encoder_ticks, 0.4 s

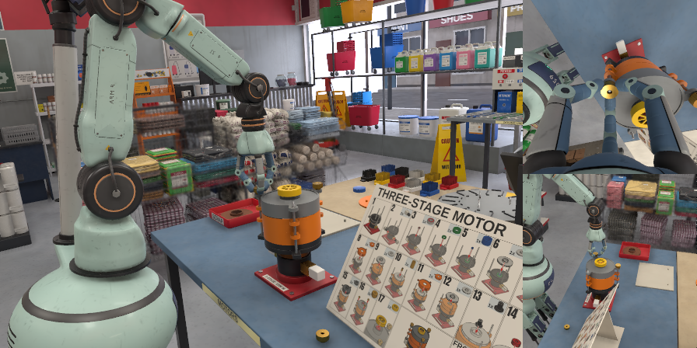R joints 2 -3 125 0 50 51, 332 -9 1042, 0 0 -100, 61 -79 0, 20, tips 0 -18 146, 15 9 146, -15 10 146. Torso joints 273. Base. Camera -186 -898 1327, 50 83 -24, 85 -53 -8
2067,2015,3474,2053,2615,2624,20,0,-18,146,15,9,146,-15,10,146,273,0,0,2048

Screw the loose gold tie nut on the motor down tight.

2067,2011,3476,2055,2615,3233,5,0,-2,138,-4,-1,135,1,-4,135,273,0,0,2048
